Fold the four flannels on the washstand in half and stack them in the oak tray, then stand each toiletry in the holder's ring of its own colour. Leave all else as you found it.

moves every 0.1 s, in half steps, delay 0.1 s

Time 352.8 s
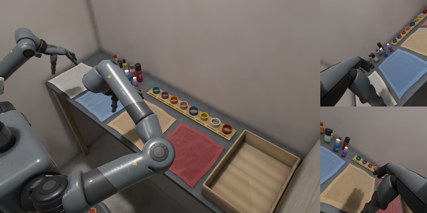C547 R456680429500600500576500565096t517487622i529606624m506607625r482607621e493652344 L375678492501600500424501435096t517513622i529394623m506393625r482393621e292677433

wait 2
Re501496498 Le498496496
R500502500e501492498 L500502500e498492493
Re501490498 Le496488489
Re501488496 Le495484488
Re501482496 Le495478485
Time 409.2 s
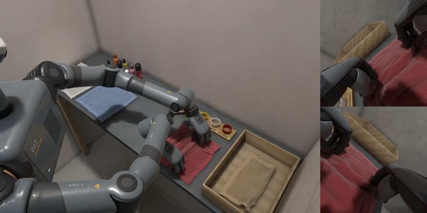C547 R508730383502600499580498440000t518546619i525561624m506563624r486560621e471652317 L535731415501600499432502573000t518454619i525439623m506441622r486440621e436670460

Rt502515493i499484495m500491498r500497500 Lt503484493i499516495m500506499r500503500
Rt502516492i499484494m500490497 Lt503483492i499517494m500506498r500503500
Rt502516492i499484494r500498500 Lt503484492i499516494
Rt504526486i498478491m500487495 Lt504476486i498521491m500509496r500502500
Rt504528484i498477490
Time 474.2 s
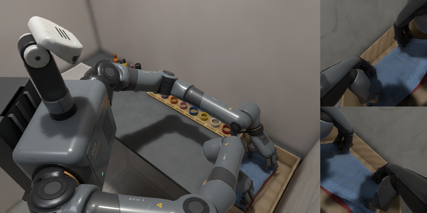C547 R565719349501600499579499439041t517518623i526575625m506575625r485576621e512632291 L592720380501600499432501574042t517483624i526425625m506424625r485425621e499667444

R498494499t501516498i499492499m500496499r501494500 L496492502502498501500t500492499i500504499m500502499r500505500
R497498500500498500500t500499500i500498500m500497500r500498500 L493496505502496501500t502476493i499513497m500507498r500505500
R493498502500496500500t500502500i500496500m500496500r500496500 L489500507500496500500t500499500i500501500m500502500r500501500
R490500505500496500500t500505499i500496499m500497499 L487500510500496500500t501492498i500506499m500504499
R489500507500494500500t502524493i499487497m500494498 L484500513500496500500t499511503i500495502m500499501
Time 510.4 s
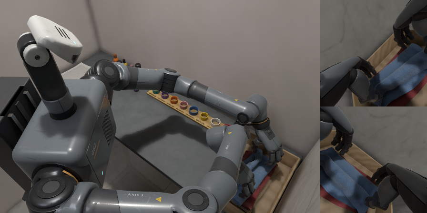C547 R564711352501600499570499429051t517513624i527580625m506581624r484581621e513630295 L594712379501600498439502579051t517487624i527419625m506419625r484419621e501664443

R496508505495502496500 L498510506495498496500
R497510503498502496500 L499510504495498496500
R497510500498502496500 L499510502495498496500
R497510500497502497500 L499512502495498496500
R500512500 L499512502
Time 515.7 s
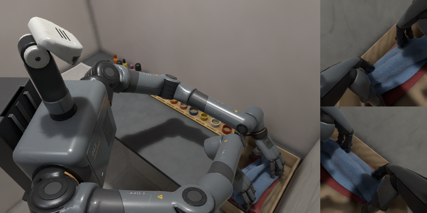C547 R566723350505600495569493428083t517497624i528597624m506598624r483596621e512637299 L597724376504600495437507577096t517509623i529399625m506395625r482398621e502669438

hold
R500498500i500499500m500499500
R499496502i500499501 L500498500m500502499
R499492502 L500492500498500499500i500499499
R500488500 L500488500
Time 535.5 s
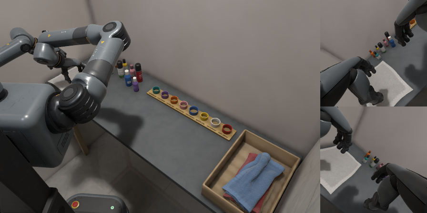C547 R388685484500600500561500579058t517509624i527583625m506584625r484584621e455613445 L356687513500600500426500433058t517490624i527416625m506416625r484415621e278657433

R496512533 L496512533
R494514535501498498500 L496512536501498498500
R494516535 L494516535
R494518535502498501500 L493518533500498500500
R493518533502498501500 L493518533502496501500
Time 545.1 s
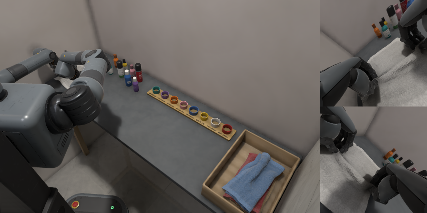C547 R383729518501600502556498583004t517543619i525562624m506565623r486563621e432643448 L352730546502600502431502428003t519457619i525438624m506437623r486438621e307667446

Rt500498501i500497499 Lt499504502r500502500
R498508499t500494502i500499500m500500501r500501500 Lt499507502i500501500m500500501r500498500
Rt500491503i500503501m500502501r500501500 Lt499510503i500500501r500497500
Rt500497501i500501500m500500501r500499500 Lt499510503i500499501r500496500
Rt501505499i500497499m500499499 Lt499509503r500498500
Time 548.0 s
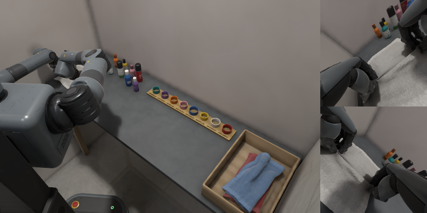C547 R383729518501600502556498583001t517544621i525561625m506562625r487556621e432642448 L352730546502600502431502428000t517457621i525440625m506441624r487447621e307667446

R500488500497500500500 L494492498t506465479
R500484500r500499500 L496484499m500513494
R503480500i498476489m500487494 L498478499
R503478500 L501476498
R502474501 L501476498497500500500
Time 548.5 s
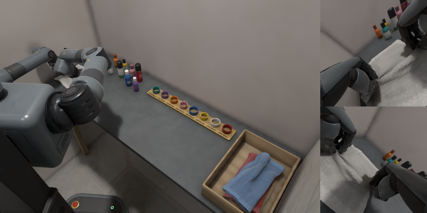C547 R383725518501600501556499583000t516547620i525560624m506560624r487555621e434639448 L351726546501600501431502427000t517457622i525440625m506441624r487448621e304666445

R500472500r500499500 L500472500
R501470498 L500468500
R503466497 L503466497
R503464497 L503462497
R503464497499502502500 L503462497
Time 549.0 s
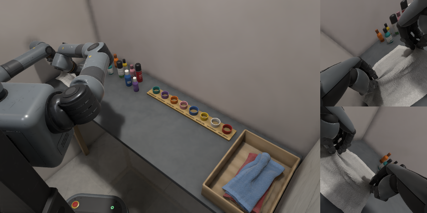C547 R383717518501600501556499583000t516547620i525560624m506560624r487554621e436634449 L352718545501600500431501427000t517457622i525440625m506441624r487448621e302664446

R503464497 L504464495
R504464495 L502464494499500502500
R502466494 L502464494
R502464494 L504464495
R504464495498500499500 L502466494
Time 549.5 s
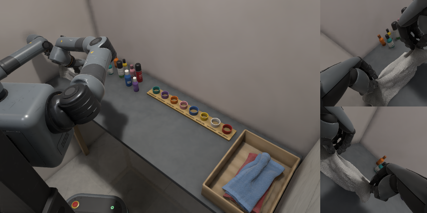C547 R384707516500600500556500583000t516547620i525560624m506560624r487554621e440628449 L353708544500600500431500427000t517457622i525440625m506441624r487448621e299661446

R504466493 L504466493
R504466493 L502466491
R503466490 L503464490
R503466490 L503464490
R503464487 L503466490
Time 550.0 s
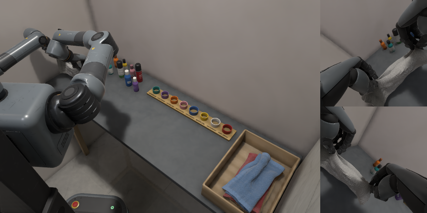C547 R385698514501600500556500583000t516547620i525560624m506560624r487554621e443623448 L354699542500600500431500428000t517457622i525440625m506441624r487448621e296659446

R503466487499500502500 L503466487
R505466485 L503466484e484484500
R501466483 L501466483499500502500
R501466483 L503466481
R503468481 L504466483
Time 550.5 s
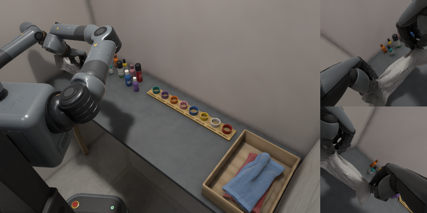C547 R385688510500600499556501583000t516547620i525560624m506560624r487554621e447617447 L354690538500600499431499427000t517457622i525440625m506441624r487448621e292656445

R504468483 L504470483500502500500
R504470480 L503470481
R504470480500502500500 L501470480
R503472479 L504472480
R503474479 L504474480
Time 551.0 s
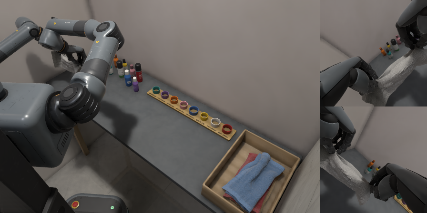C547 R386679504500600499557501582000t516547620i525560624m506560624r487554621e450612446 L355681532500600500431500428000t517457622i525440625m506441624r487448621e289654444

R504476480 L503476479
R504476477 L504476477
R504476477 L504478477
R504478474 L504478474
R503478471 L503478471
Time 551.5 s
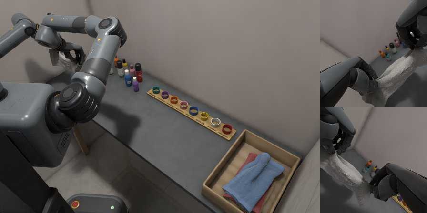C547 R387674499500600499557501582000t516547620i525560624m506560624r487554621e454608444 L356675526500600500431500428000t517457622i525440625m506441624r487448621e286653442

R503478471 L503478471
R503480471 L503480471
R505482470 L505482470
R503482469 L505482470
R502484470500502500500 L503484471
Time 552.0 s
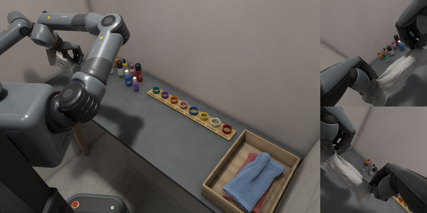C547 R388668490500600499557501582000t516547620i525560624m506560624r487554621e457604442 L358669518500600500430500428000t517457622i525440625m506441624r487448621e282652440

R502486473 L502486473
R504488474 L501488474499502502500
R502488476 L501490477
R503490479 L503490479
R503494481 L503492481
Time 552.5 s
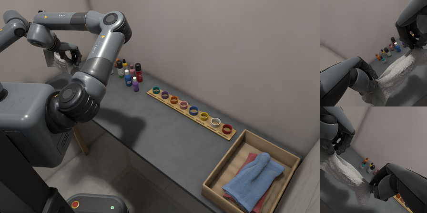C547 R389665484500600499558501582000t516547620i525560624m506560624r487554621e459602440 L358666511499600499430499429000t517457622i525440625m506441624r487448621e280651438

R500494484 L503494484
R500494487 L502496488
R501496490 L501496490
R501498493 L501496493
L500498497
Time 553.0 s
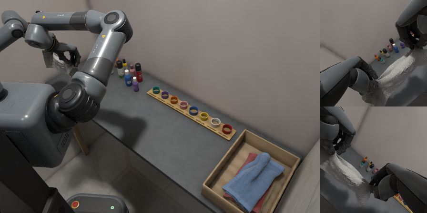C547 R389664480500600499557501582000t516547620i525560624m506560624r487554621e460601439 L359665508499600499430499429000t517457622i525440625m506441624r487448621e279651437

hold
hold
hold
hold
hold
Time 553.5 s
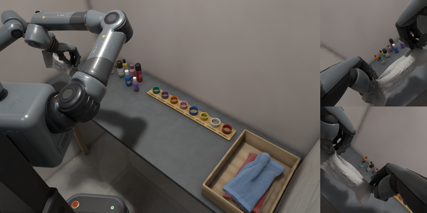C547 R389664480500600499558501582000t516547620i525560624m506560624r487554621e460601439 L358665508499600499430499429000t517457622i525440625m506441624r487448621e279651437

hold
hold
hold
B500500497
B500500491
B500500483
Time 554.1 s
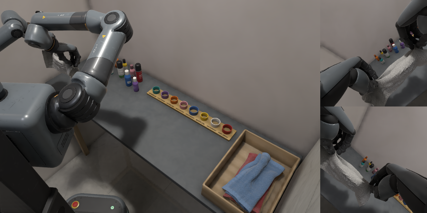C547 R389664480500600499558501582000t516547620i525560624m506560624r487554621e460601439 L359665508499600499430499429000t517457622i525440625m506441624r487448621e279651438

B500500475
R506500500 L504500498 B500500468
B500500462
L503500500 B500500457
B500500451
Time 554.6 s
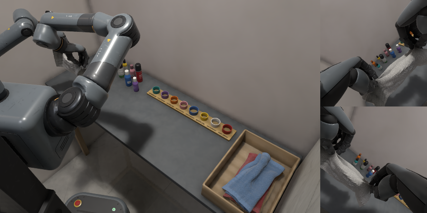C547 R403664478500600499566501575000t516547620i525560624m506560624r487554621e470601428 L376665509499600499422499437000t517457622i525440625m506441624r487448621e290651449

B500500446
B500500441
L503498500 B500500436
R501498498 B500500431
R501498498 B500500427
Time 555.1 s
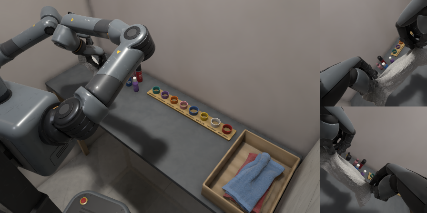C547 R428664470500600499581501559000t516547620i525559624m506560624r487554621e483601405 L409665506499600499410499455000t518457622i525440625m506442624r487448621e313651467

L501500498500502500500 B500500424
B500500421
B500500418
B500500416
B500500415
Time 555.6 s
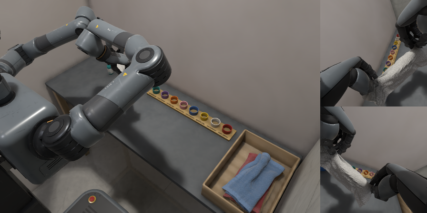C547 R458664451500600499595501532000t515547620i525559624m506559624r487554621e493601372 L450665491499600499401499484000t518457622i525440625m506442624r487448621e348651482

R500500497 L500498497 B500500414
R500500497500502500500 B500500413
B500500415
Li498527487r500501500 B500500416
B500500417
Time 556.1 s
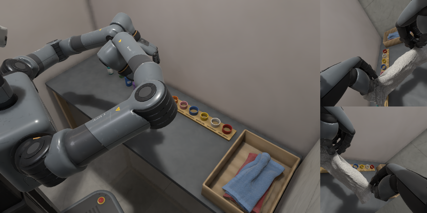C547 R484664421499600499600501500000t515547620i525559624m506559624r487554621e491601336 L489665462499600500401499516000t519457622i525440625m506443624r487448621e389651485

B500500419
B500500421
B500500425
R499498502 B500500429
L499500502 B500500433
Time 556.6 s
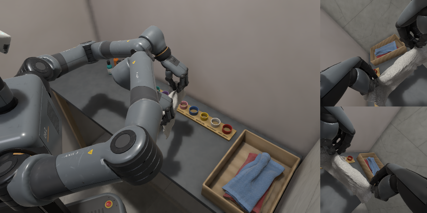C547 R497664387499600500596501471000t515547620i525559624m506559624r487554621e480601305 L514665425499600500410499544000t520457622i525440625m506443624r487448621e424651477

B500500438
B500500443
B500500448
R499500502 B500500454
L499500502 B500500460
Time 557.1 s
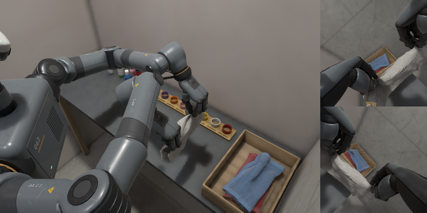C547 R501663361499600500587501451000t515548620i525559624m506559624r487554621e466601285 L525665394499600501422499563000t520457622i525440625m506443624r487448621e448651465

B500500467
B500500473
L499498502 B500500480
R500500503500498500500 B500500486
L499500504 B500500493
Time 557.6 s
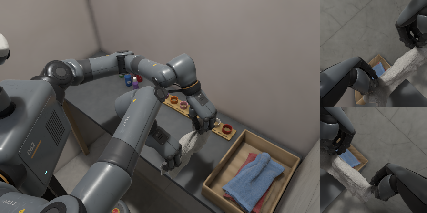C547 R500664348499600500581501442000t515548620i525559624m506559624r487554621e459601277 L528665379499600501429499571000t520457622i525440625m506443624r487448621e458651458

B504500498
B515500500
L503500500 B529500500
B541500500
R513506498 B550500500
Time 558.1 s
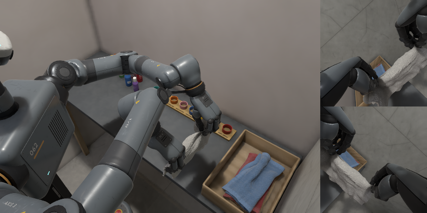C547 R507663347500600500581500442000t515548620i525559624m506559624r487554621e470601276 L535664377500600501430499571000t520457622i525440625m506443624r487448621e469651457

B555500500
B555500500
B551500500
B542500500
B530500500
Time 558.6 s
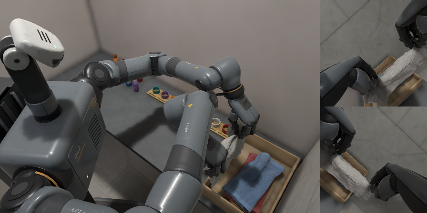C547 R537664344499600500581501442000t515548620i525559624m506559624r487554621e497601273 L565665374499600501430499571000t520457622i525440625m506443624r487448621e496651454

B515500500
hold
hold
hold
hold
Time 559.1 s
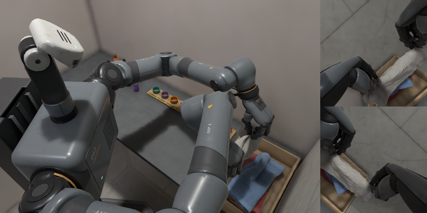C547 R541663343499600500581501442000t515548620i525559624m506559624r487554621e501601273 L570664374499600501430499571000t520457622i525440625m506443624r487448621e500651454

L506504500500498500500
hold
hold
hold
hold
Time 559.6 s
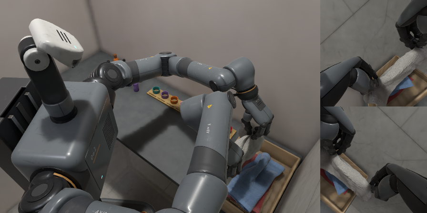C547 R542664343499600500581501442000t515548620i525559624m506559624r487554621e501601273 L570665374499600501429499571000t520457622i525440625m506443624r487448621e500651454

hold
hold
hold
hold
hold
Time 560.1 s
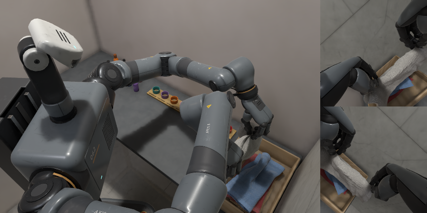C547 R542664343499600500581501442000t515548620i525559624m506559624r487554621e501601273 L570665374499600501429499571000t520457622i525440625m506443624r487448621e500651454

hold
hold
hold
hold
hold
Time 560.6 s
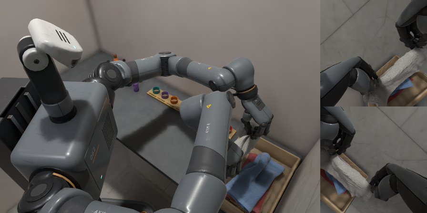C547 R542664343499600500581501442000t515548620i525559624m506559624r487554621e501601273 L570665374499600501429499571000t520457622i525440625m506443624r487448621e500651454

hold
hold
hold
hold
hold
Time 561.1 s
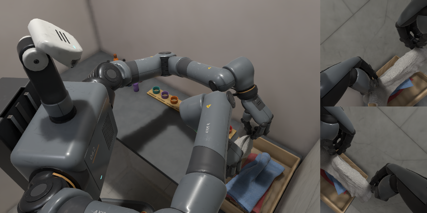C547 R542664343499600500581501442000t515548620i525559624m506559624r487554621e501601273 L570665374499600501429499571000t520457622i525440625m506443624r487448621e500651454

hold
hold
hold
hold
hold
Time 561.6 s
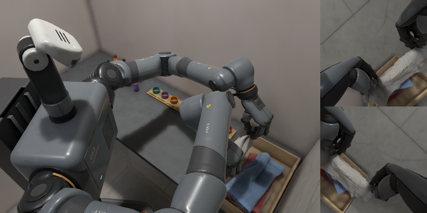C547 R542664343499600500581501442000t515548620i525559624m506559624r487554621e501601273 L570665374499600501429499571000t520457622i525440625m506443624r487448621e500651454

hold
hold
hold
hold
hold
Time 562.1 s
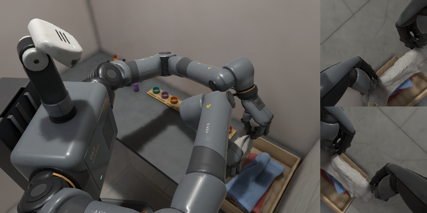C547 R542664343499600500581501442000t515548620i525559624m506559624r487554621e501601273 L570665374499600501429499571000t520457622i525440625m506443624r487448621e500651454

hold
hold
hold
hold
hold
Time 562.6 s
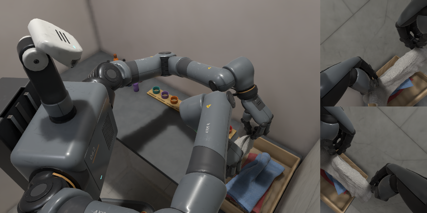C547 R542664343499600500581501442000t515548620i525559624m506559624r487554621e501601273 L570665374499600501429499571000t520457622i525440625m506443624r487448621e500651454

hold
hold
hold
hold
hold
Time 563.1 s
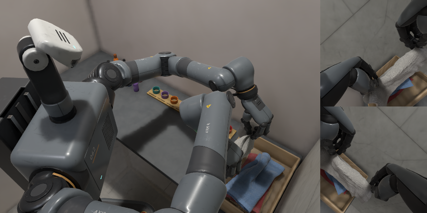C547 R542664343499600500581501442000t515548620i525559624m506559624r487554621e501601273 L570665374499600501429499571000t520457622i525440625m506443624r487448621e500651454

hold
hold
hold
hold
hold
